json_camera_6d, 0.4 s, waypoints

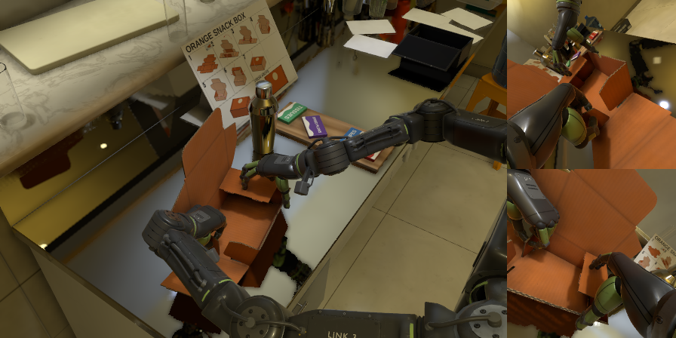R 22 59 1166, -26 66 71, -85 -50 16, 96, tips 9 -19 120, 24 91 125, 8 101 124, -10 40 63, -21 40 57. L -94 169 1109, 2 58 81, -59 66 -46, 0, tips 17 -33 108, 20 -48 107, 6 -46 60, -10 -43 56, -22 -42 51. Base. Camera 911, -1 -74 -67
{"right": {"position": [0.022, 0.059, 1.166], "rotation": [-0.459, 0.563, -0.687, -0.850, -0.504, 0.155], "gripper": 0.096, "thumb": [0.009, -0.019, 0.120], "index": [0.024, 0.091, 0.125], "middle": [0.008, 0.101, 0.124], "ring": [-0.010, 0.040, 0.063], "little": [-0.021, 0.040, 0.057]}, "left": {"position": [-0.094, 0.169, 1.109], "rotation": [0.807, 0.469, -0.359, -0.590, 0.664, -0.460], "gripper": 0.000, "thumb": [0.017, -0.033, 0.108], "index": [0.020, -0.048, 0.107], "middle": [0.006, -0.046, 0.060], "ring": [-0.010, -0.043, 0.056], "little": [-0.022, -0.042, 0.051]}, "base": [0.000, 0.000, 0.000]}

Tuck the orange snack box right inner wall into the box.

{"right": {"position": [0.015, 0.068, 1.169], "rotation": [-0.567, 0.520, -0.639, -0.802, -0.527, 0.282], "gripper": 0.085, "thumb": [0.015, -0.007, 0.125], "index": [0.024, 0.093, 0.126], "middle": [0.006, 0.097, 0.125], "ring": [-0.010, 0.040, 0.064], "little": [-0.021, 0.040, 0.058]}, "left": {"position": [-0.090, 0.189, 1.123], "rotation": [0.806, 0.450, -0.384, -0.589, 0.672, -0.449], "gripper": 0.000, "thumb": [0.020, -0.055, 0.094], "index": [0.023, -0.035, 0.095], "middle": [0.006, -0.045, 0.062], "ring": [-0.010, -0.044, 0.055], "little": [-0.021, -0.041, 0.052]}, "base": [0.000, 0.000, 0.000]}
